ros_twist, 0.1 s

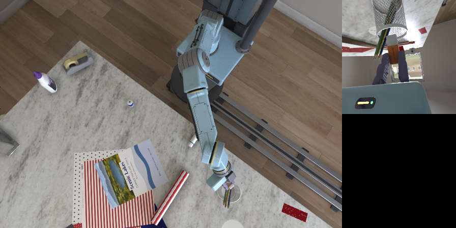R 626 493 161, 12 69 -71, -98 17 0, 21. Camera 764 291 1108, -22 -15 -96, -62 79 1

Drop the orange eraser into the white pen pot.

twist: {linear: {x: 0.011, y: 0.004, z: -0.063}, angular: {x: 0.00, y: 0.00, z: 0.00}}
gripper: {position: 0.000}
